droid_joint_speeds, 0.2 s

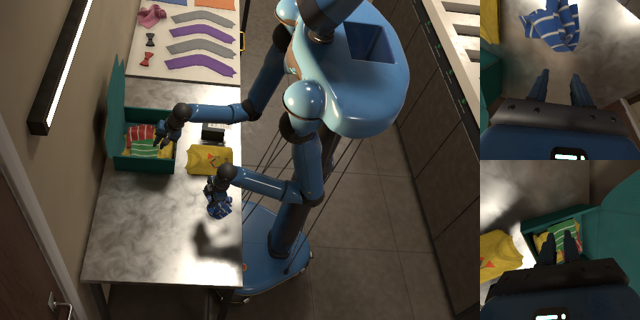R joints -25 8 103 -10 -89 113, 534 -50 201, 41 0 -91, 91 0 41, 19. L joints -8 -27 130 4 -90 26, 306 169 150, 19 -10 -98, -29 94 -15, 43. Torso joints 813. Base. Camera 388 1124 1653, -11 -61 -79, -99 0 13

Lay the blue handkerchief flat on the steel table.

[0.00, 0.00, 0.00, 0.00, 0.00, 0.00, 0.80, -0.13, -0.09, -0.08, -0.04, 0.00, -0.55, 0.54, 0.000, 0.000, 0.000, 0.00]
